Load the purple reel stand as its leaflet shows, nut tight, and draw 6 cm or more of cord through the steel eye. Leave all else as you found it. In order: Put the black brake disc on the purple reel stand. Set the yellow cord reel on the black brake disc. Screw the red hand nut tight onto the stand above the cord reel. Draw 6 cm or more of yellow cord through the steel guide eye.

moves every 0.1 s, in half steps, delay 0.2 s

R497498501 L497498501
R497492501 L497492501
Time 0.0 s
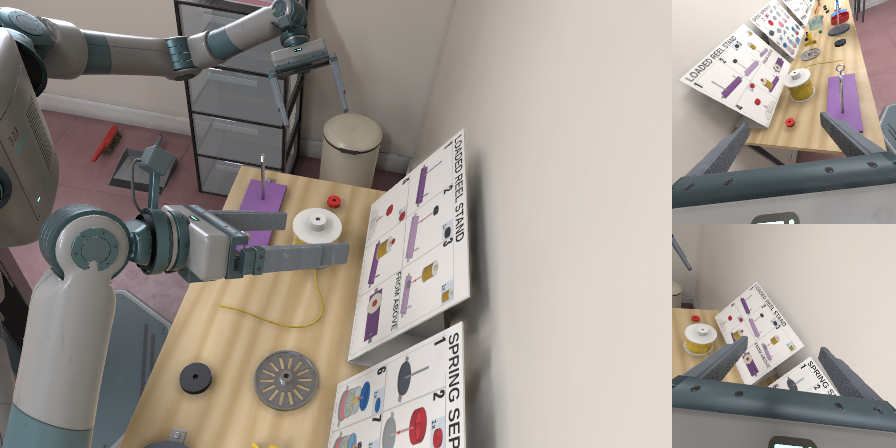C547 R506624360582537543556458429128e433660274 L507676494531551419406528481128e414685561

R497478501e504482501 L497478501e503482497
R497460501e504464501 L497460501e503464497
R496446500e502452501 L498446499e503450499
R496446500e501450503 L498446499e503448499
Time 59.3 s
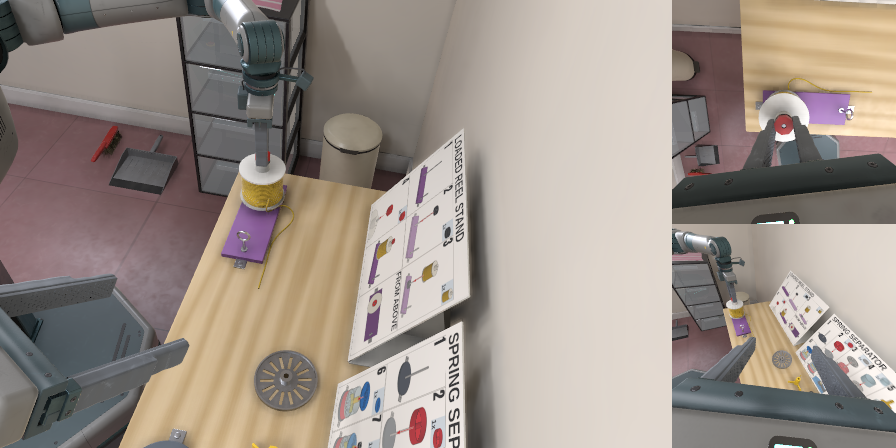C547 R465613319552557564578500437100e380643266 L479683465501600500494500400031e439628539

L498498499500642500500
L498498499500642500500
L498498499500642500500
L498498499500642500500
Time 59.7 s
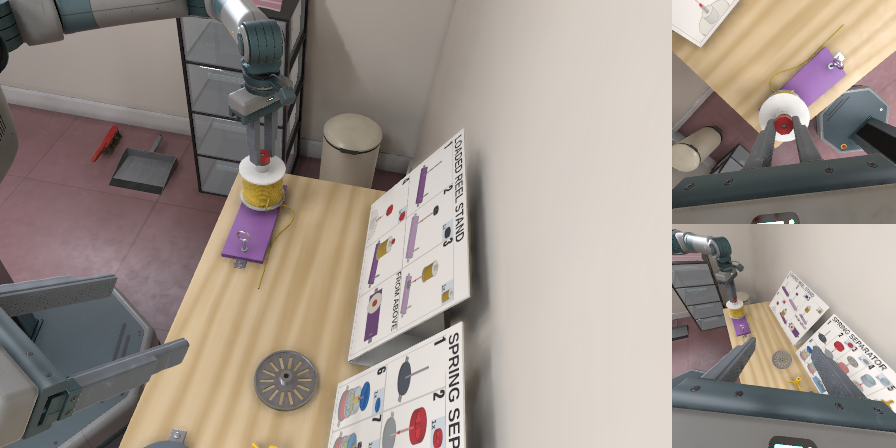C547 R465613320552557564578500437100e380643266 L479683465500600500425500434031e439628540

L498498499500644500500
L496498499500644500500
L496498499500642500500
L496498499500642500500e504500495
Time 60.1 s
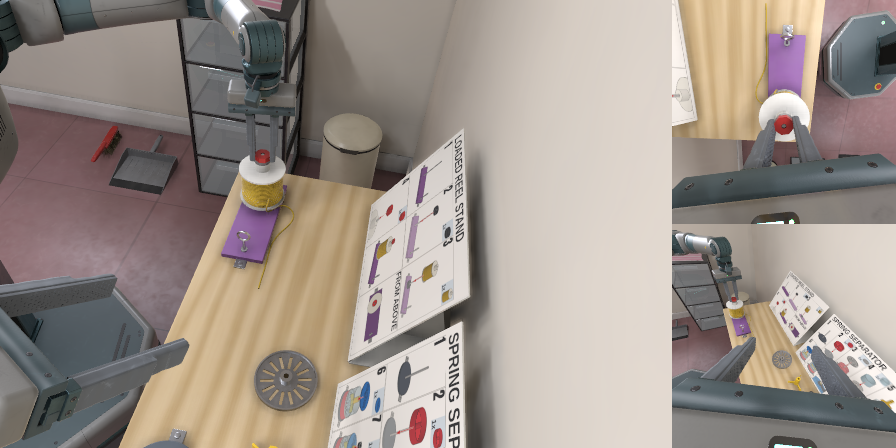C547 R465613319552557564578500437100e380643266 L479683465500600500400500506031e439629539

L496498499500642500500
L496498499500642500500
L496498499500642500500
L496498499500642500500
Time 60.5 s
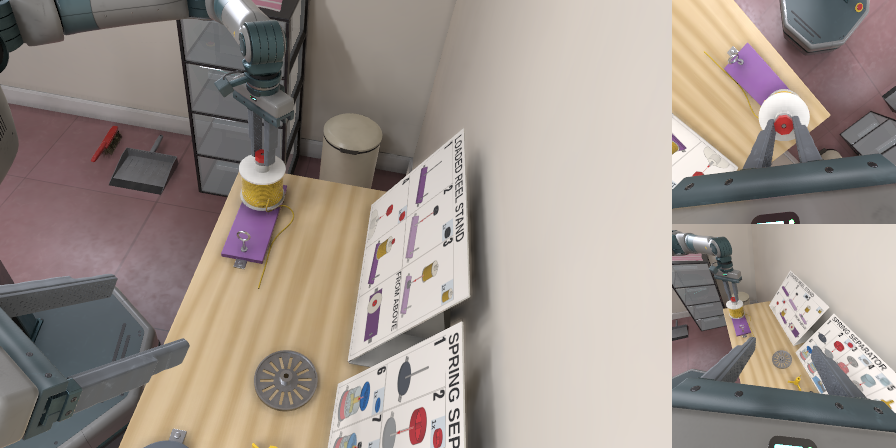C547 R465613319552557564578500437100e380643266 L479683465500600500434500575031e440629539

L496498499500642500500
L496498499500642500500
L496498500500642500500
L496498500500636500500
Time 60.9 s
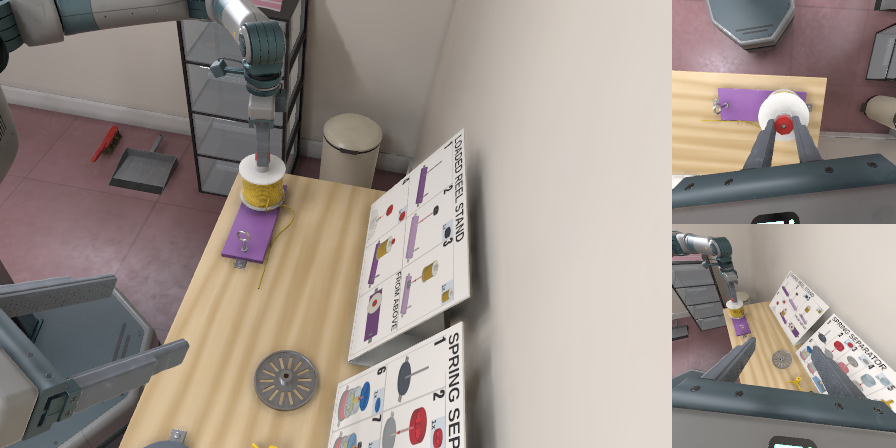C547 R465613319552557564578500437100e380643266 L479683465500600500506500600031e440630539

L496498500500600500500
hold
L496498500500524500500
hold
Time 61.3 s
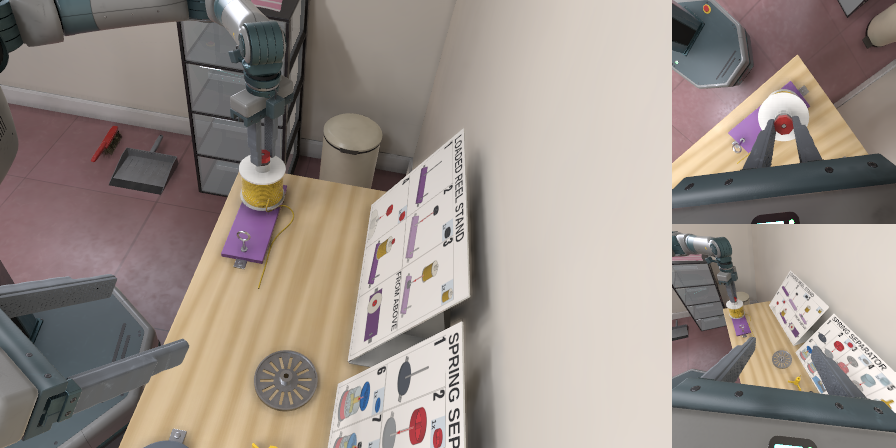C547 R465613319552557564578500437100e380643266 L479684465500600500567500574031e440630539

hold
hold
R493516519497496501500 L496498500500500500515
R488538536497492501496 L496498500500492500500e503492499
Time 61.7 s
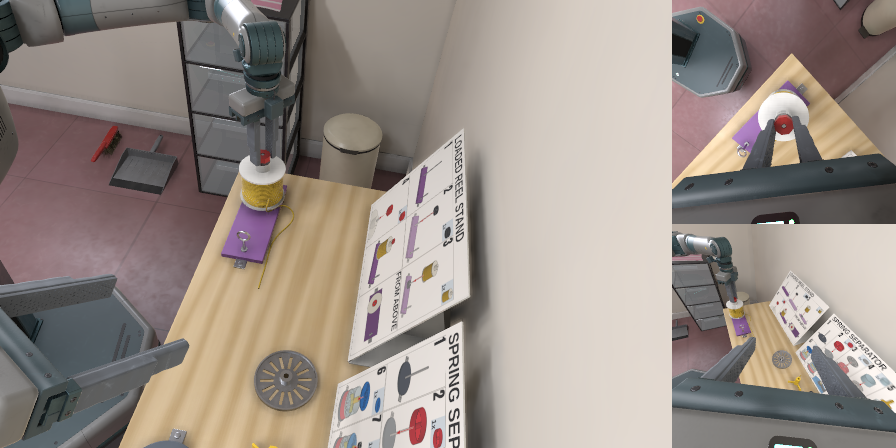C547 R465613319552557564578500437100e380643266 L479684465500600500571500570031e440630539

R482566562495486502500 L497498503500456500500
R478588577492480503495 L499498504500414500500
R475602589491478505500 L499498502500382500500
R473608595490476504497e512564518 L499498502500366500500
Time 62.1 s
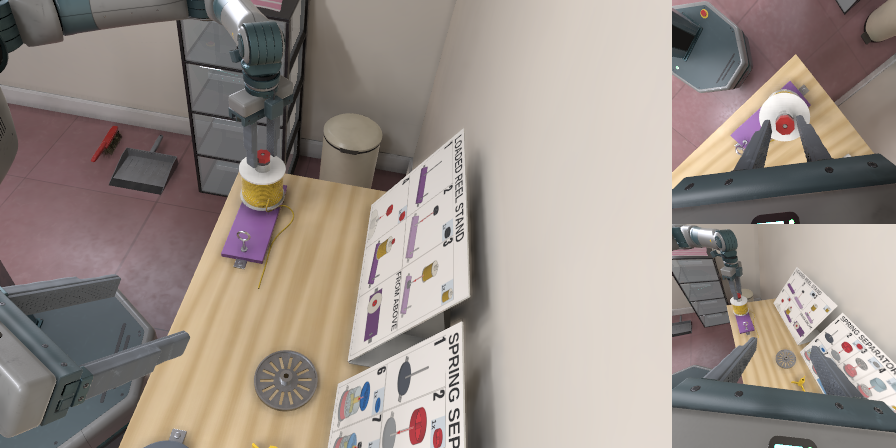C547 R463620325548559565580499441094e380646266 L479683465500600500563500578046e440629539

R470608596490476504500e515566521 L497498501500360500500
R470608596490476504500 L497498501500358500500
R470608596491476505500 L497498501498358499500
R470610596491476505495 L497498501498358499500
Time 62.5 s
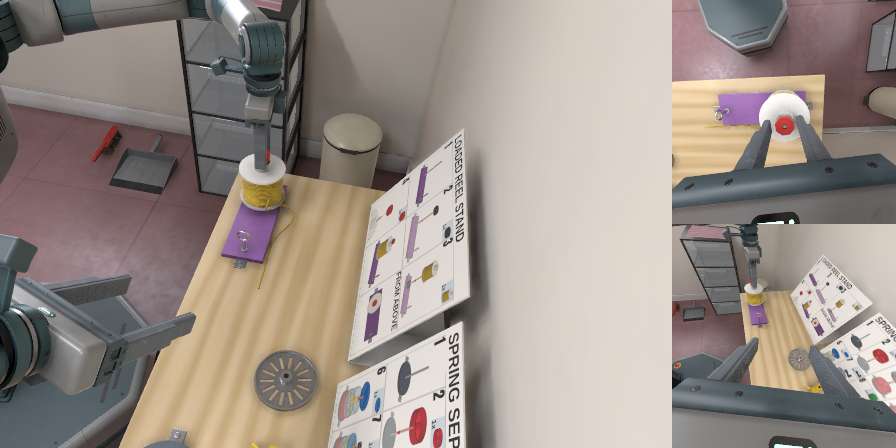C547 R459637340539563567587498451091e381655269 L479683465500600500495500600046e440629539

R470610596491474505500 L499498504500358500500
R470610596490474503500 L499498504500358500500
R471608594490476503500 L499498502500358500500
R471608594490476504495 L497498501500358500500
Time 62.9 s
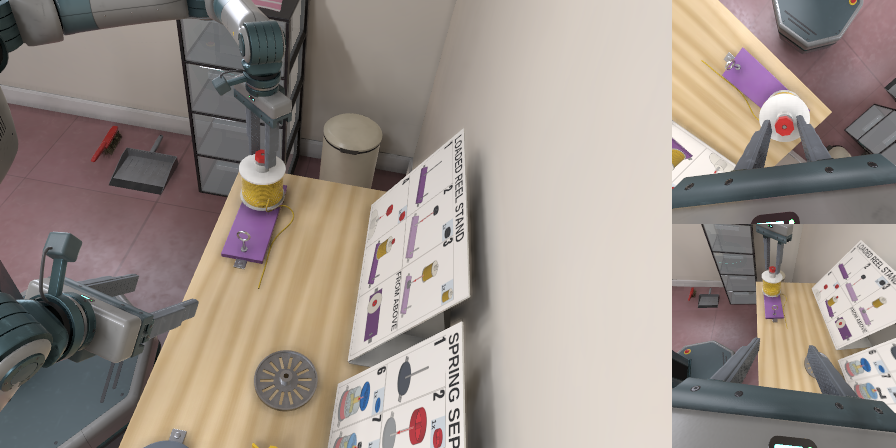C547 R455655355528568568593499464086e384664272 L479683465500600500426500567046e440629539

R472604592491476505500 L497498501500358500500
R473600588491478505500 L497500501500358500500e501492498
R477584573492482503500 L497500501501358498500
R482564555495486502500 L497498501501360498500
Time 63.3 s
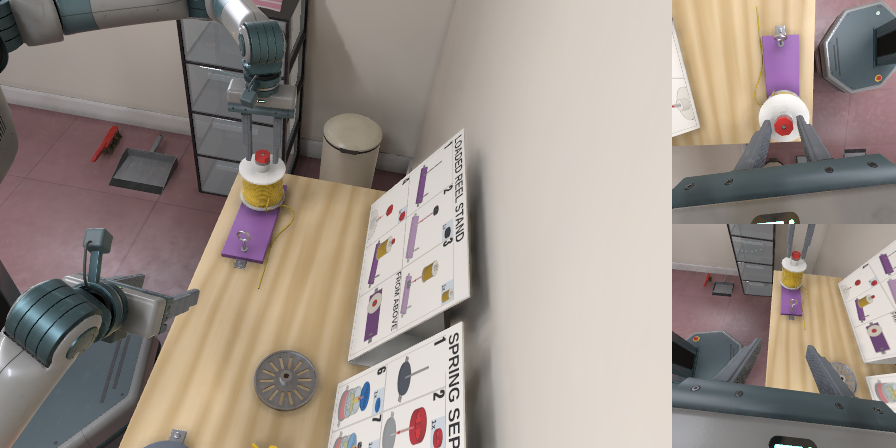C547 R451673370517572568597499476081e388674278 L479683465500600500400500495046e440629539

R487538533 L497498503500360500500
L497498501498358499500
R494504509498498499500 L497498501500358500500
L497498501500358500500
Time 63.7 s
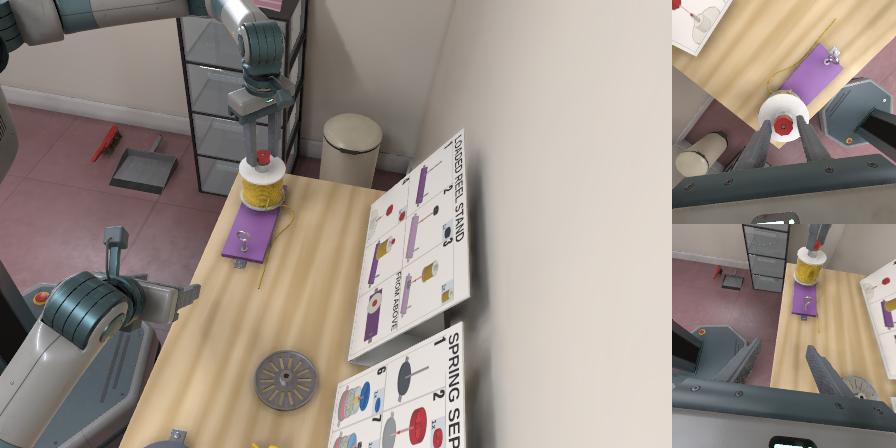C547 R449683378511574567599500484081e391681284 L479683465500600500433500426046e440628539

L497498501500358500500
L499498502500358500500
L499498502501358498500
L497498501500358500500
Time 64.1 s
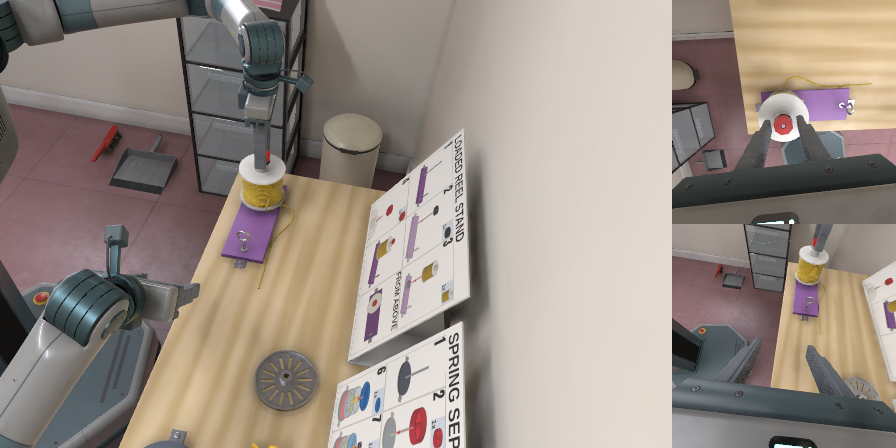C547 R448684379511574566599500484081e392681284 L479683465500600500505500400046e440628539

L497498501500358500500
L497498501500358500500
L497500501500358500500e501492498
L497500501500366500500
